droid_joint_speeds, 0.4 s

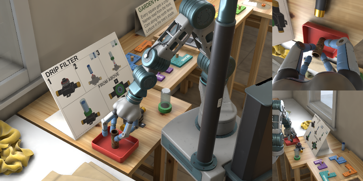R joints 35 -117 18 128 1 8 -89, 259 324 73, 8 45 -89, -99 17 -1, 25, tips 0 -22 158, 42 0 158, 0 23 158, -42 0 157. Torso joints 591. Base. Camera -688 839 1099, 67 -43 -61, -54 -84 0

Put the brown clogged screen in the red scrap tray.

[0.00, 0.00, 0.00, 0.00, 0.00, 0.00, 0.00, 0.73, 0.000, -0.038, 0.000, 0.023, 0.000, -0.001, 0.000, 0.038, 0.002, -0.024, 0.000, -0.001, 0.000, 0.000, 0.000, 0.000]
